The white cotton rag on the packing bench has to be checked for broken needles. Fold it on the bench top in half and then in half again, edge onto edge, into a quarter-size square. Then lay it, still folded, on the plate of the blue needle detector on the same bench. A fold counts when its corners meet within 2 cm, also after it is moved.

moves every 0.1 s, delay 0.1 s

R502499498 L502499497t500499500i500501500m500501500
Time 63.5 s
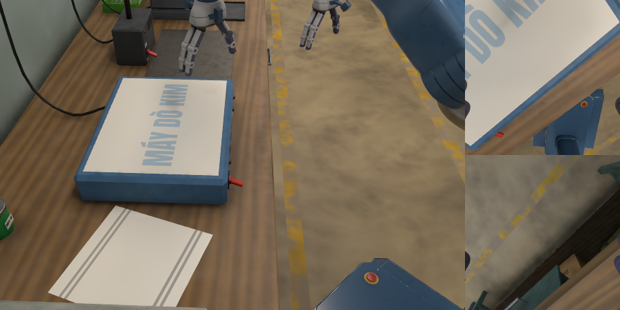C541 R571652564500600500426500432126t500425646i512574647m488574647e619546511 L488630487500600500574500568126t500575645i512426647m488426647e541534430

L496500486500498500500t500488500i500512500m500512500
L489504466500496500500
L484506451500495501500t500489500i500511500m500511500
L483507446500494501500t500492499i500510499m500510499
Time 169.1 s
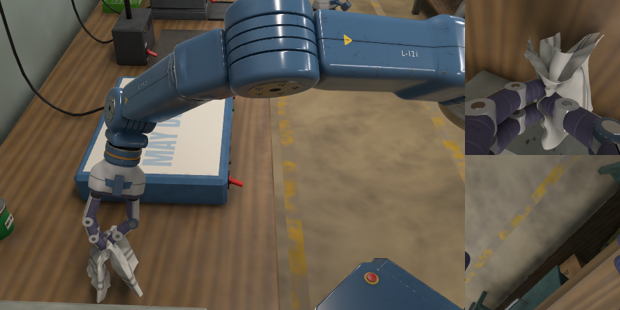C541 R570652564500600500426500432126t500425646i512574647m488574647e619546511 L446655370475588459593533514000t500507646i512495647m488495647e515555351

L501496490498485511500
L502497489499485511500
L502497489500485512500
L501498489500485512500
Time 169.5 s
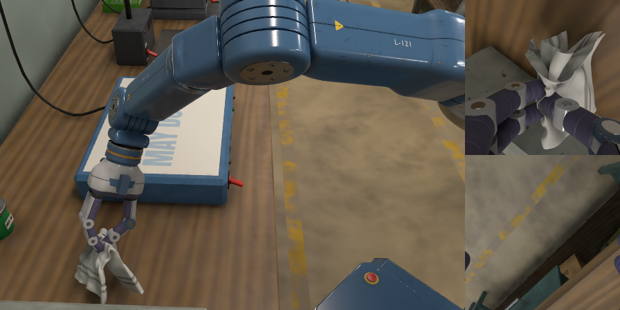C541 R570652564500600500426500432126t500425646i512574647m488574647e619546511 L444655368472582450580549535000t500507646i512495647m488495647e513554357

L501498489500485512500
L501498490500486512500
L501498490500486512500
L501499490500485512500
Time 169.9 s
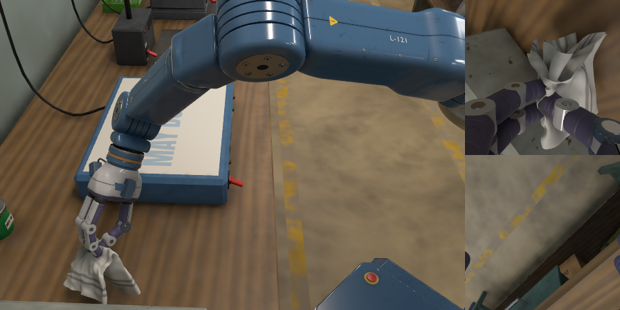C541 R570652564500600500426500432126t500425646i512574647m488574647e619546511 L443655366469577445564560548000t500507646i512495647m488495647e512554359

L501498490500485512500
L501498490501486512500
L501498490501487512500
L502498492500491508500
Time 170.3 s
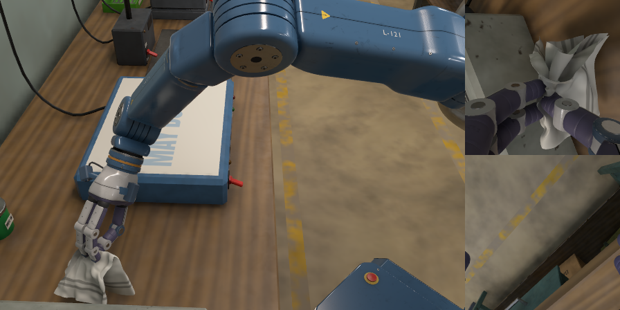C541 R570652564500600500426500432126t500425646i512574647m488574647e619546511 L442656363467572439538569561000t500507646i512495647m488495647e511555365

hold
hold
hold
hold
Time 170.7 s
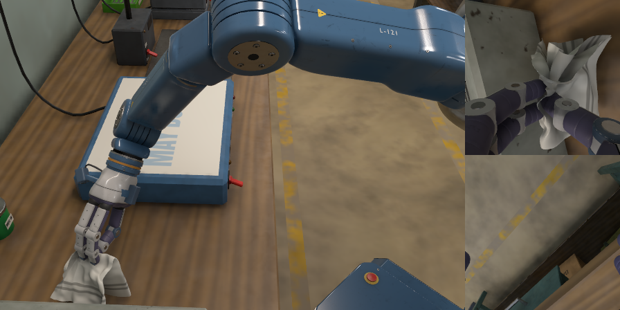C541 R570652564500600500426500432126t500425646i512574647m488574647e619546511 L441656363467570437531571563000t500507646i512495647m488495647e511555366

hold
hold
hold
hold
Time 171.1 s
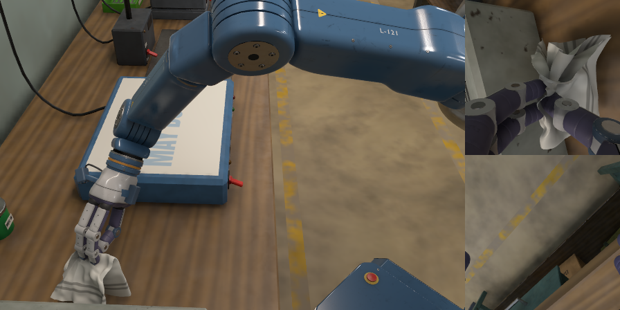C541 R570652564500600500426500432126t500425646i512574647m488574647e619546511 L441656363467570437531571563000t500507646i512495647m488495647e511555366

hold
hold
hold
hold
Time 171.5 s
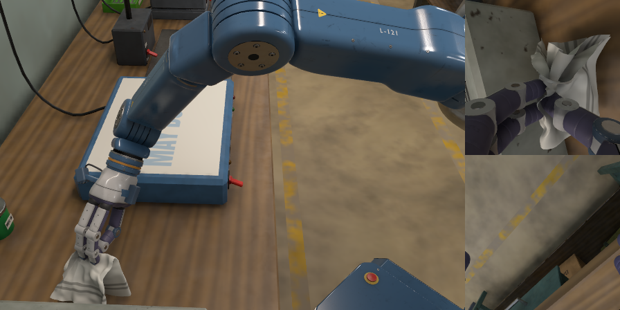C541 R570652564500600500426500432126t500425646i512574647m488574647e619546511 L441656363467570437531571563000t500507646i512495647m488495647e511555366

hold
L508504504
L513512515
L516515522
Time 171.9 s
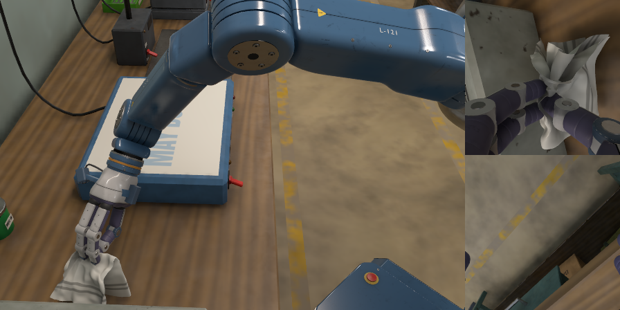C541 R571652564500600500426500432126t500425646i512574647m488574647e619546511 L443658365467570437531571563000t500507646i512495647m488495647e510555371

L516515524
L516515522
L515516520
L513518517
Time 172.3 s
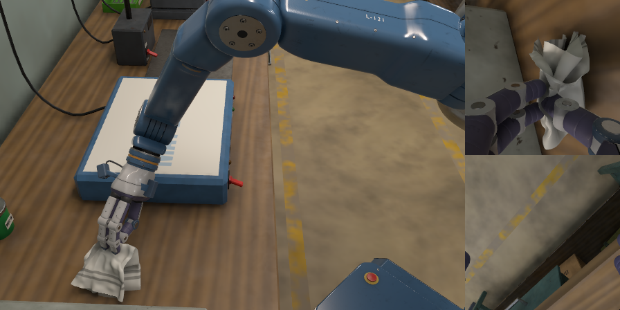C541 R570652564500600500426500432126t500425646i512574647m488574647e619546511 L448664375467570436531571563000t500507646i512495647m488495647e509557382

L512519515
L511519513
L509517512
L507514509
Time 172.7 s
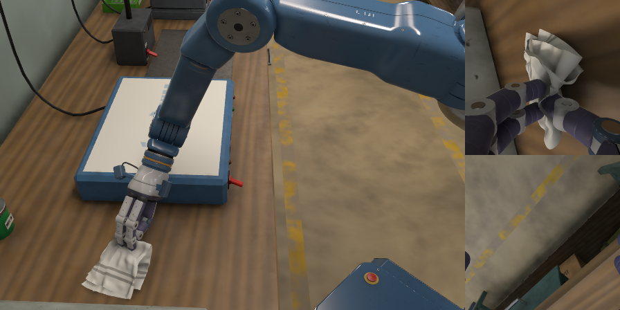C541 R570652564500600500426500432126t500425646i512574647m488574647e619546511 L452673384468570436531571563000t500507646i512495647m488495647e509562395

L507512506
L506509503
L505507502i500506498
L504503500t500498499i500502499m500501499
